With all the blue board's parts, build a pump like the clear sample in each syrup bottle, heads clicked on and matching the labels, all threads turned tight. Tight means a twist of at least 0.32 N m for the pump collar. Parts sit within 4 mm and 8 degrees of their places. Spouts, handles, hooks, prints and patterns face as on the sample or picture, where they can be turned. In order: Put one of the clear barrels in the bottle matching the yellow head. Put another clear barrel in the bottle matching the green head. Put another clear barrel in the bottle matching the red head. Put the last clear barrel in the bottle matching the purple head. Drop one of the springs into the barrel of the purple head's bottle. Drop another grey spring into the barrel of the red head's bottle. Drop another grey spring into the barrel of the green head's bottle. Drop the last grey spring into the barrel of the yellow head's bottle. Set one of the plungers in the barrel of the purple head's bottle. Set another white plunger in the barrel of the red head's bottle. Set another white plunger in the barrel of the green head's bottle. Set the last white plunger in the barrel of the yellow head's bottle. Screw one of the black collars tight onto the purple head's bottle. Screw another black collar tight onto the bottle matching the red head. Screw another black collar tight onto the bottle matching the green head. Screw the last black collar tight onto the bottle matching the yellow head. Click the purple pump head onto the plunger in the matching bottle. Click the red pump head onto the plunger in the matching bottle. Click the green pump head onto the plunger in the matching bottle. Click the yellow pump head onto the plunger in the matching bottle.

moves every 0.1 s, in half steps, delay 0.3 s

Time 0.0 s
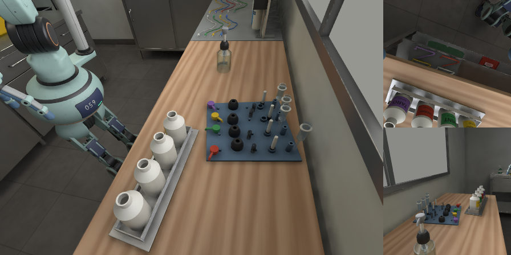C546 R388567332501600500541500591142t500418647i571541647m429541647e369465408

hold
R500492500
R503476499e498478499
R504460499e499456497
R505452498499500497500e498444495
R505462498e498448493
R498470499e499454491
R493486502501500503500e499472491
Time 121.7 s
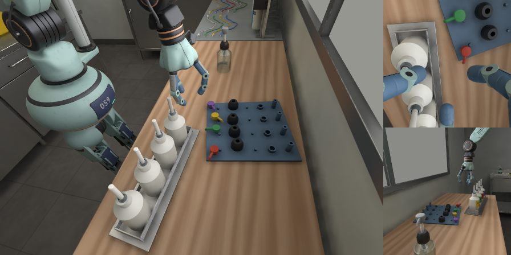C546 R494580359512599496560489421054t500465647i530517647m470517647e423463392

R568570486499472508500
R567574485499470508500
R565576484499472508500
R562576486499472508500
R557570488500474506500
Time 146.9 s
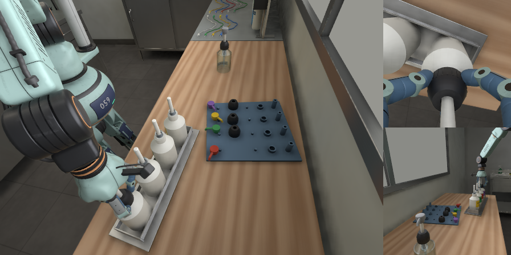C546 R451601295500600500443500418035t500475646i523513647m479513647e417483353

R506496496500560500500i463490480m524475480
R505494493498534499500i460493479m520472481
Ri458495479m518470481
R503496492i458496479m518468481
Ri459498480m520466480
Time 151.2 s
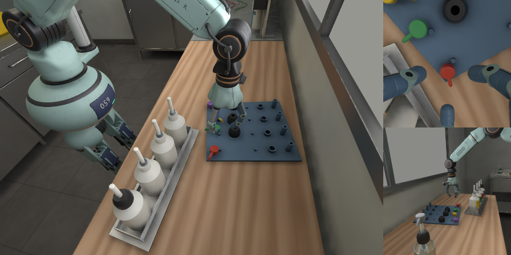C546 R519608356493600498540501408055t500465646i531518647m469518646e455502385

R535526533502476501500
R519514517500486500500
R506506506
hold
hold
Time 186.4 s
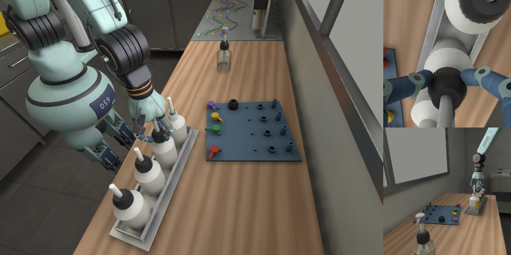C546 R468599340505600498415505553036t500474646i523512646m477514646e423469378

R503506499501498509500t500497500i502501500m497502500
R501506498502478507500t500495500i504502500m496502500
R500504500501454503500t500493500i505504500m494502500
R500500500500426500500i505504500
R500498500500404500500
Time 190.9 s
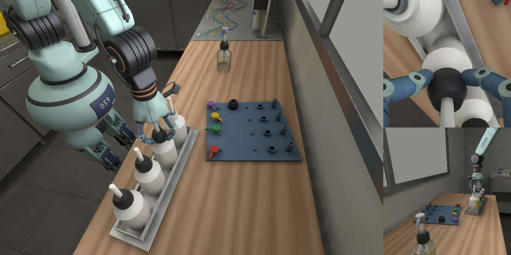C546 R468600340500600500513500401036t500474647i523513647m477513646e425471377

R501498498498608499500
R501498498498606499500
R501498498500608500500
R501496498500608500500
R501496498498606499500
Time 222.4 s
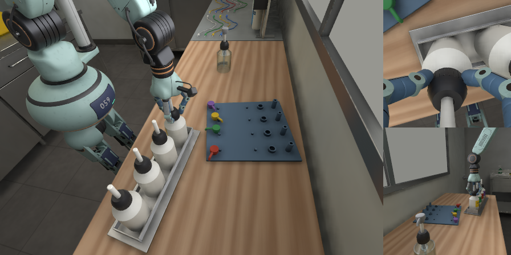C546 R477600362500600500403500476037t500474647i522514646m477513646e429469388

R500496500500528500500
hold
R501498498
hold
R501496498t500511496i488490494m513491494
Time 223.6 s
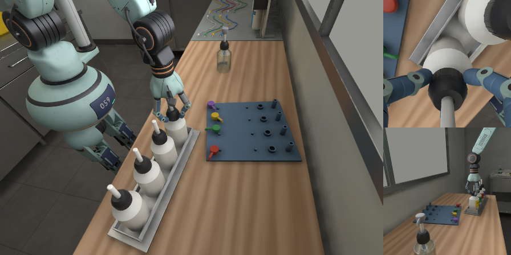C546 R478599362500600500404500527042t500472647i525515647m474515647e429469388

R499500502500412500500
R498500499500404500500
R500500500502400501500
R500500500502398501500
R500500500500398500500
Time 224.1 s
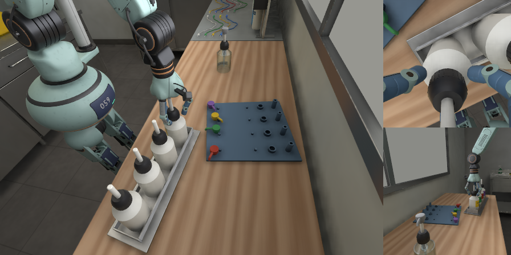C546 R478600362500600500404500470054t500465647i530517647m470517647e429469388

R500500500500398500500
R500500500500400500500
R500500500500398500500
R500500500500398500500
R500500500502400501500
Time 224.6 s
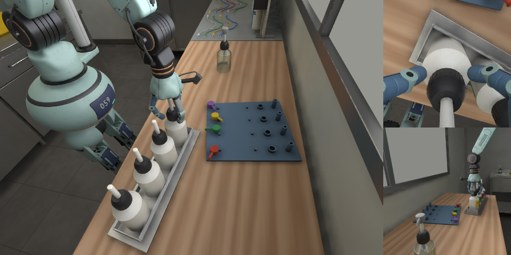C546 R478600362500600500469500405054t500465647i530517647m470517647e429469388

R500500500502398501500
R500500500500398500500
R500500500500398500500
R500498500500398500500
R500500500500398500500
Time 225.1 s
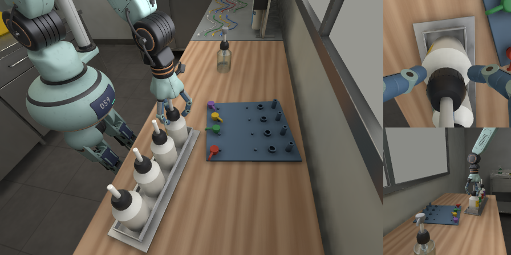C546 R478600362500600500560500420054t500465647i530517647m470517647e429469388

R500500500500398500500
R500500500499398502500
R500500500499400502500
R500500500502406501500t500506500i495497500m505497500
R500500500502426501500
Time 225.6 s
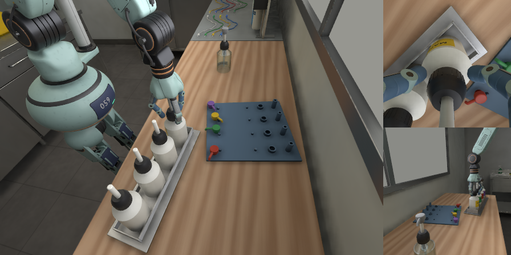C546 R478600362500600500599500513054t500465647i530517647m470517647e429469388

R500500500500450500500t500506500i495497500m505497500
R500500500500472500500t500506500i495497500m505497500
Rt500506500i495497500m505497500
Rt500501500i499499500m505497500
R502500501500504500500t500506498i493496497m507496497
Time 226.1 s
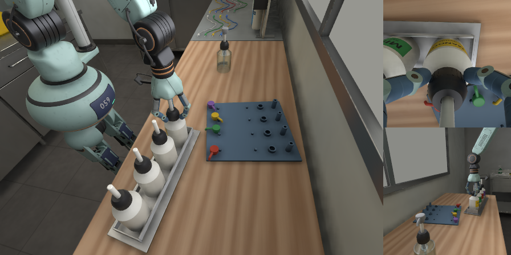C546 R477600362500600500575500567041t500472647i525514647m475514647e429469388

R502500501498520499500t500511495i486492493m513492493
R500500500498542499500t500514494i483490492m516491492
R500500500500568500500t500511495i486493494m512493494
R500500500500588500500t500511496
R500498500500598500500
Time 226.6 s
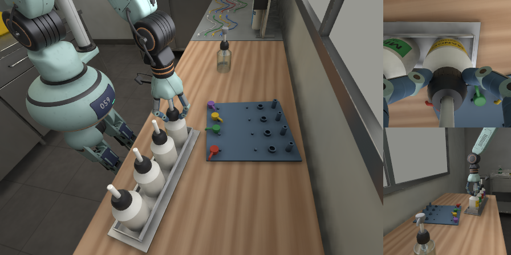C546 R478600362500600500581500559038t500473647i524513647m478513646e429469388

R500498500500600500500t500513495i484492493m514491493
R500498500498602499500t500514494i483490492m516490492
R500498500498600499500t500515494i482490492m517490492
R500498500500602500500
R503498499500602500500
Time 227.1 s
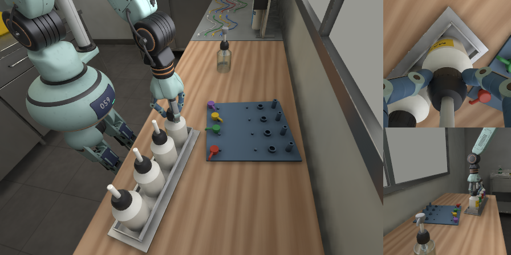C546 R477600362500600500595500469037t500473646i523513646m477513646e430469388

R503498499498602499500
R500498500498600499500
R500498500499602497500
R503496499498602499500
R503496499500602500500
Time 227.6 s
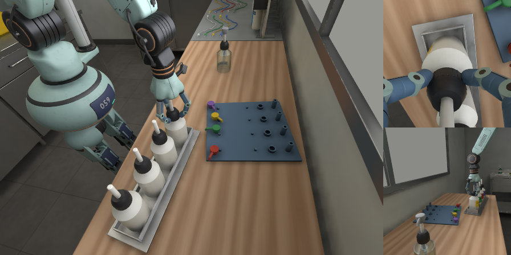C546 R477600362500600500538500408037t500473646i523513646m477513646e430469388

R501498498500600500500
R501496498498602499500
R502496501498602499500
R502496501498602499500i484489492m519491491
R501496498500600500500
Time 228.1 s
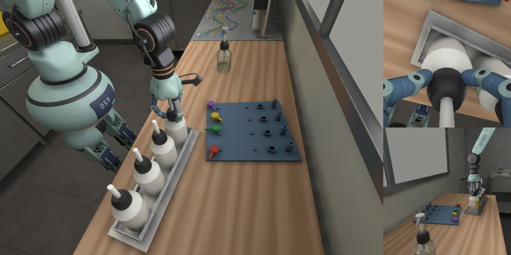C546 R477600362500600500446500416037t500473646i522513646m477512646e430469388

R501496498500598500500
R501496498498594499500
R501496498498576499500
R501496498500552500500
R501496498500526500500
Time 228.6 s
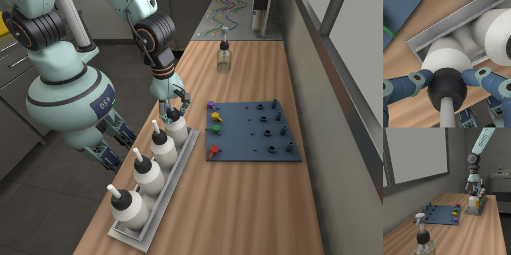C546 R477600363500600500400500502037t500474646i523514646m477513647e430469388

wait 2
R501494498500500500500t500511496i487491494m514492494
Rt500504499i496497499m505497499
R501496498t500499500i501501500m499501500
R501500498500496500500t500497500i503501500m497501500
R500502500500480500500t500495499i504502499m496502499
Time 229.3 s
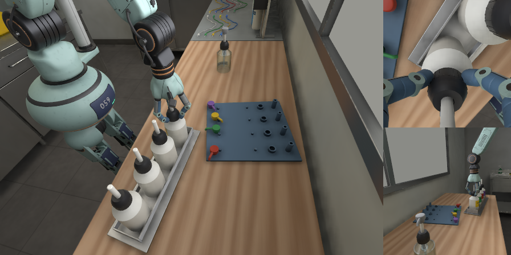C546 R477600362500600500404500527037t500474646i523514647m477514647e430469388

R500500500500458500500t500492499i506503499m494503499
R500500500500432500500t500494500
R500500500500412500500i503501500m497502500
R500500500500402500500
R500500500500400500500m501500500
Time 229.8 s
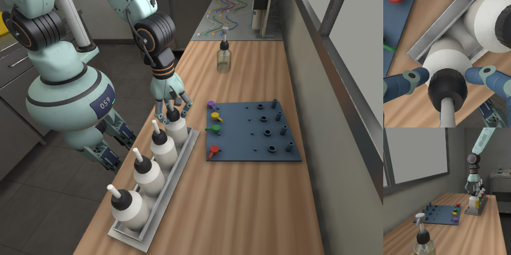C546 R478600362500600500400500497052t500466646i529517646m470517646e430469388

R500500500500398500500
R500500500502398501500
R500500500502398501500
R498500499500398500500
R500500500500400500500
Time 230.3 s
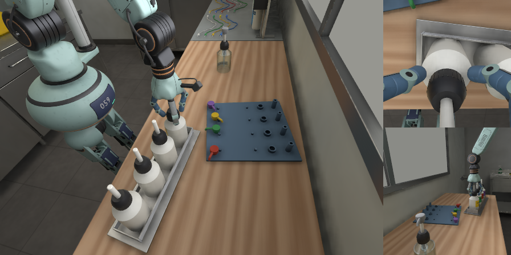C546 R478600362500600500436500423054t500465646i530517646m470518646e430469388

R500500500500398500500
R500500500500398500500
R500500500502400501500
R500500500502398501500
R500500500500398500500
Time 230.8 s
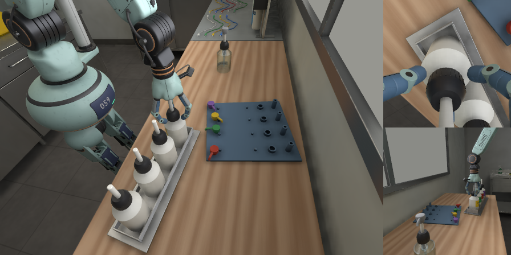C546 R478600362500600500526500404054t500465646i530517646m470518646e430469388

R500500500500398500500
R500500500500398500500
R500500500500396500500
R500500500500398500500
R500500500500402500500
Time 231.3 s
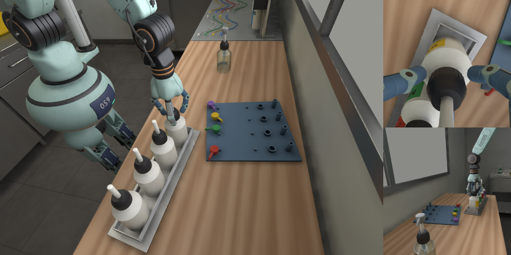C546 R478600362500600500594500465054t500465646i530517646m470518646e430469388

R500500500499406502500t500504500i496498500m504497500
R500500500499426502500
R500500500500450500500t500504500
R500500500500474500500t500504500i496498500m504498500
Rt500504500i496498500m504498500
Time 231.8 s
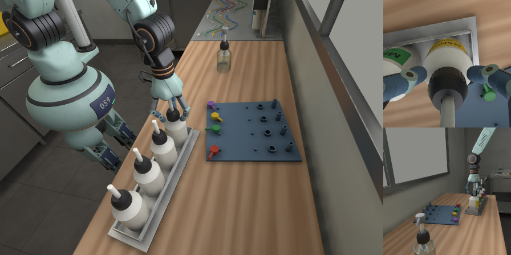C546 R478600362500600500582500557048t500468646i528516646m473516646e430469388

Rt500504500m504498500
R500500500500504500500t500504500i501500500m504498500
R500500500500520500500t500504499i494496498m506497498
R500500500500540500500t500514494i481489491m518490491
R500500500500566500500t500518492i475487488m522486488
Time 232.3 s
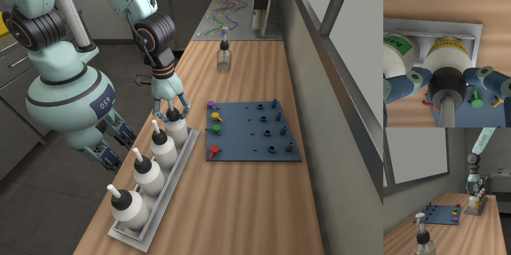C546 R477600362500600500575500566041t500472647i525514647m476514647e430469388

R500500500500588500500
R500498500500600500500i477488489m520487489
R500498500500604500500t500518492i476487488m522487488
R502498501498602499500t500520490i473486485m525485485
R502498501498604499500t500523489i470484483m527483483
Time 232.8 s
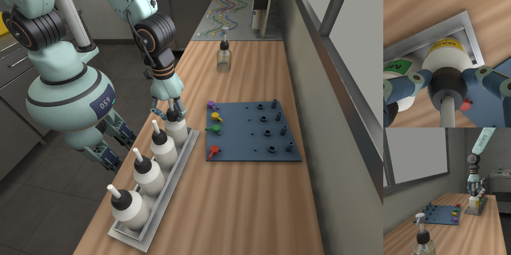C546 R477601362500600500599500515037t500474646i524513646m478513646e430470388

R502498501499604497500t500524488i469484482m528483482
R502498501499604497500i470484482
R502498501500604500500
R502496501500602500500
R503496499498602499500
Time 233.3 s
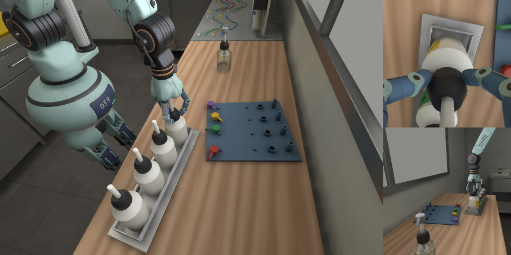C546 R477601362500600500561500421036t500474646i523513646m478512646e430469388

R503496499498602499500
R503496499498602499500
R503496499498602499500
R503496499499604497500
R503496499499604497500
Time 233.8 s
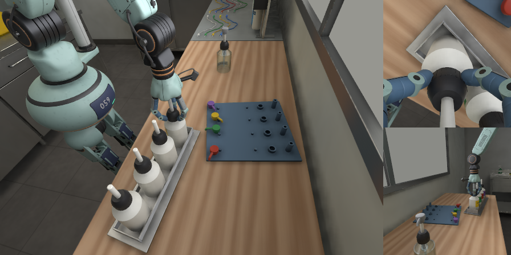C546 R477601363499600500470500405036t500474646i523513646m478513646e430470388

R503496497500600500500i469486482m527480482
R503496497500598500500i466490482m524477482
R503496497498578499500i464494481m520474482
R501494496498554499500i461498482m516471483
R499494496500532500500i460501481m514468483
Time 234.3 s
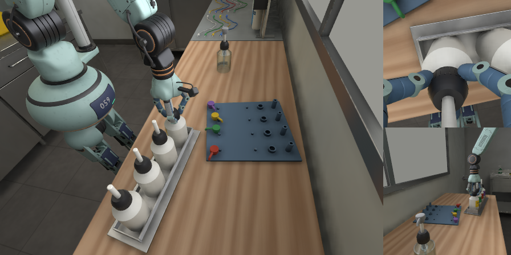C546 R477601363500600500409500459036t500475645i528505645m485519645e430470388

Rt501522489i459503481m512466483
Rt501523489i458505481m512464482
Rt501523489i457506481m511463482
Rt501517493i465504487m514473485
Rt500506498i488500497m504490497
